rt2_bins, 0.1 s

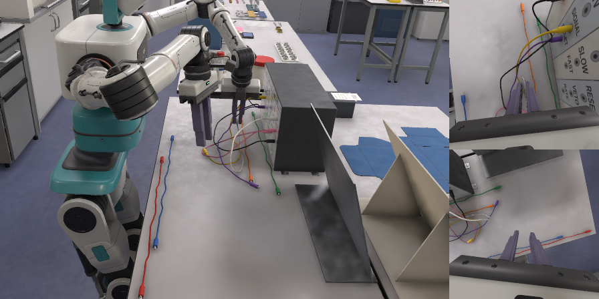R 331 -240 1072, 12 -6 -99, -42 -91 0, 30. L 450 163 942, 1 27 -96, 100 -1 1, 10. Base. Camera 323 -1235 1593, 6 87 -48, 100 -3 5

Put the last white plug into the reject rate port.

0 128 128 128 128 128 128 196 128 128 146 127 129 105 255 128 128 128
